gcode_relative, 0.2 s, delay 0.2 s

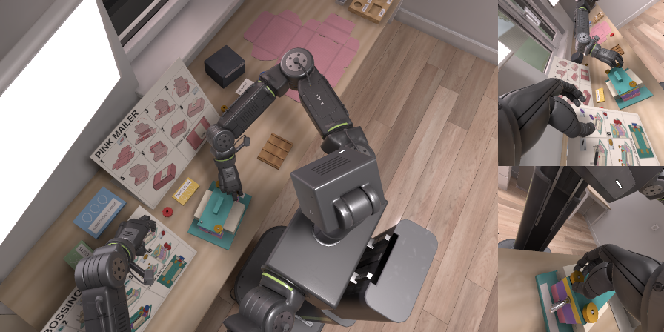R 332 -58 114, -5 3 -100, -74 67 6, 15, tips 10 26 104, 22 54 105, 4 54 105, -8 35 48, -18 35 43. L 401 220 324, 0 0 -100, -38 92 0, 40, tips 12 -13 104, 20 -66 105, 6 -66 105, -8 -34 55, -18 -33 50. Base. Camera 123 236 1178, 19 -34 -92, -85 -53 2

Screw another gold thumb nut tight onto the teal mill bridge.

T1 G91 G1 X0.2 Y-0.3 Z-0.2 A0.2 B0.0 C-0.8 S0.5
T1 M100 (thumb) 1.9 0.3 -0.5
T2 G91 G1 X0.0 Y0.0 Z0.0 A0.0 B0.0 C0.0 S39.7
